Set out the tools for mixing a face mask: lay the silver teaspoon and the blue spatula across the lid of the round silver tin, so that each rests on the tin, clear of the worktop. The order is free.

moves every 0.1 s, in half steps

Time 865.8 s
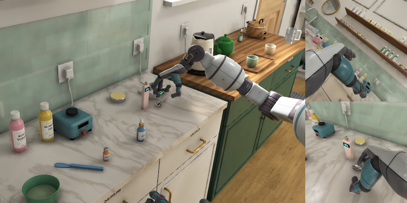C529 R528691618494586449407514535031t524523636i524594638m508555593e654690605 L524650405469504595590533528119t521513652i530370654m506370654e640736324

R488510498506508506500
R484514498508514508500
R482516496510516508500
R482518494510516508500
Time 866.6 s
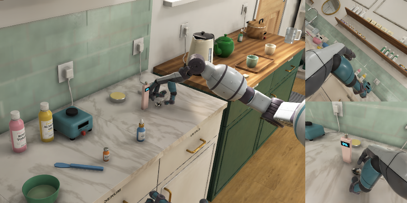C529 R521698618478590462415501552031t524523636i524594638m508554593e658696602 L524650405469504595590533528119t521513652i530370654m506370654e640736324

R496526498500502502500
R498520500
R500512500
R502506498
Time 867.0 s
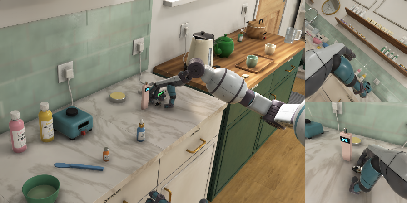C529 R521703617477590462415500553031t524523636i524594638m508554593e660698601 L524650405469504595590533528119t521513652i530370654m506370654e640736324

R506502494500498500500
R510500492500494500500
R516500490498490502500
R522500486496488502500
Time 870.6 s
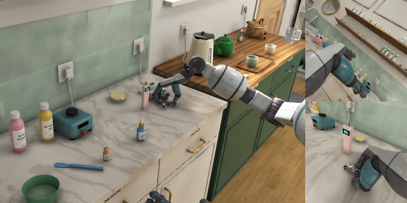C529 R528704622488592463405500530008t525538633i526579635m509554593e660696602 L524650405469504595590533528119t521513652i530370654m506370654e640736324

Rt499498501
Rt499502501i500498500
Rt500505501i501495500
hold
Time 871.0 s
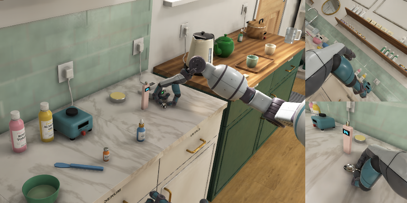C529 R528704622488592463405500530004t525541633i527576635m509554593e660696602 L524650405469504595590533528119t521513652i530370654m506370654e640736324

Rt500504500i501495500
Rt499502500i500495500
Rt499502500i500495500
Rt499503500i500495500
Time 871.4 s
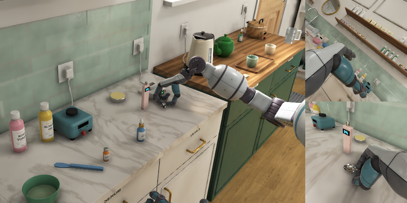C529 R528704622488592463405500530000t524544633i527570636m509554593e660696602 L524650405469504595590533528119t521513652i530370654m506370654e640736324

Rt500503500i501495500
Rt500504500i501495500
Rt500499500i500499500
Rt500501499i500498498m500500498
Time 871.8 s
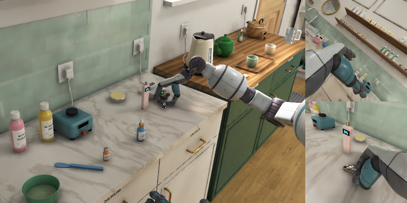C529 R528704622488592463405500530000t525545633i528568636m509554593e660696602 L524650405469504595590533528119t521513652i530370654m506370654e640736324

Rt500502498i500498497m500499496
Rt500504499i501496498
Rt500503499i501497499m500500496
Rt500502500i500498500m500500496
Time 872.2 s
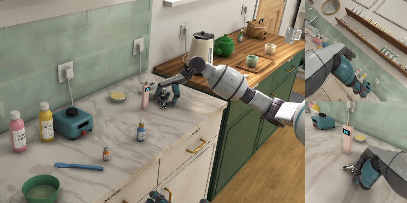C529 R528704622488592463405500530000t525546632i528567635m509554589e660696602 L524650405469504595590533528119t521513652i530370654m506370654e640736324

Rt500501500
Rm500500497
R500500500m500501499
R500492500500502500500
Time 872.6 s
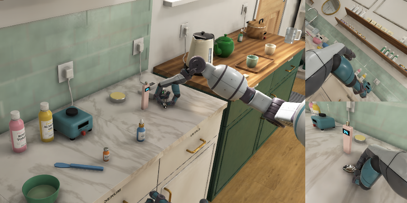C529 R528704622488592463405500530000t524546633i527567636m509554585e660696602 L524650405469504595590533528119t521513652i530370654m506370654e640736324

R500482500500504500500
R498470502500504500500
R496460506500506500500
R492454514500510502500
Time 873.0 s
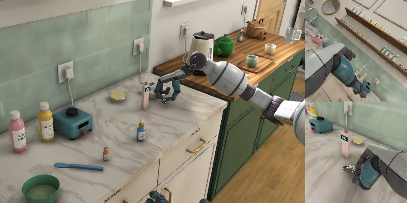C529 R527698623486592463406500534000t524546633i527567636m509555585e659694603 L524650405469504595590533528119t521513652i530370654m506370654e640736324

R488454522498516502500
R488458524496522504500
R488464524494526506500
R488464526494530506500
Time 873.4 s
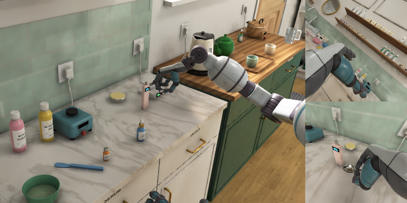C529 R524689628478590463413499549000t524546633i527567636m509555585e657692604 L524650405469504595590533528119t521513652i530370654m506370654e640736324

R486462528492534508500
R484462528492536508500e498492504
R484464528492536508500t500502499
R480464528494536508500t500503499i500497498m500500499
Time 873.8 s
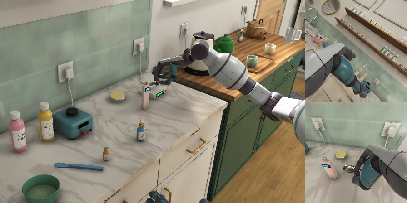C529 R521682634465587464426499568000t524546633i527567636m509555585e656690605 L524650405469504595590533528119t521513652i530370654m506370654e640737324

R478466528494536508500i501497498m500500498
R472468526494536506500i501496498m500500497
R468468524494536506500t501503499
R458470519498538502500m500500498
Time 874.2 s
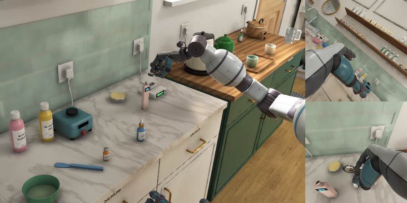C529 R514674640451583471450500586000t524546633i528566635m509555582e652687606 L524650405469504595590533528119t521513652i530370654m506370654e640737324

R450478515500538498500
R440484505502538498500
R436494497502538496500e460418523
R436504493502538496500e456402523
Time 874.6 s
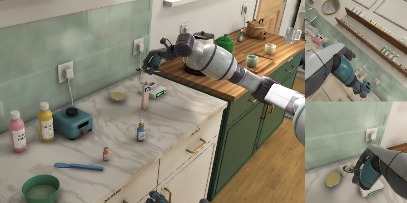C529 R501671642448584486475501597000t524546633i528566635m509555581e644673611 L524650405469504595590533528119t521513652i530370654m506370654e640737324

R438510489502536496500
R446516487502534494500
R452516489502532492500
R460518491500532492500
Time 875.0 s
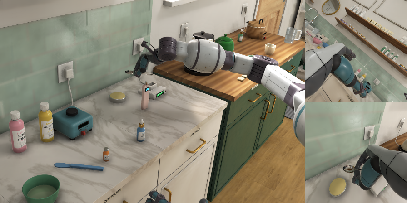C529 R489674640449586499500501600000t524546633i528566635m509555581e633648614 L524650405469504595590533528119t521513652i530370654m506370654e640736324

R462522489500532490500e428342483
R462526487498532490500e408354467
R460530485498534488500
R460528485498534488500
